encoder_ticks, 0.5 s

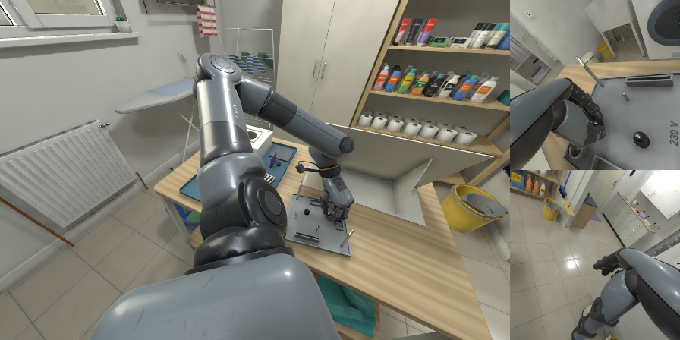R joints 6 81 52 104 -94 111 -172, 380 -419 372, 1 0 -100, 100 1 1, 96, tips 17 -13 122, 29 106 123, 6 107 125, -18 107 121. L joints 46 117 -66 125 146 -47 -79, 381 346 33, -1 -4 -100, -29 96 -4, 9, tips 17 -33 123, 24 -58 125, 6 -58 124, -14 -42 57. Torso joints 595. Base. Head 77 42. Camera 68 82 518, 17 73 -66, 98 -22 0
2119,2967,2641,3226,977,3315,87,96,17,-13,122,29,106,123,6,107,125,-18,107,121,2568,3381,1294,3470,3707,1518,1147,9,17,-33,123,24,-58,125,6,-58,124,-14,-42,57,595,0,0,2048,2927,2521

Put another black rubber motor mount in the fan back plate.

2119,2968,2639,3226,977,3314,88,96,17,-13,122,29,106,124,6,107,125,-18,107,121,2560,3370,1288,3466,3701,1529,1141,0,18,-44,120,24,-51,123,6,-54,122,-13,-42,57,595,0,0,2048,2927,2521
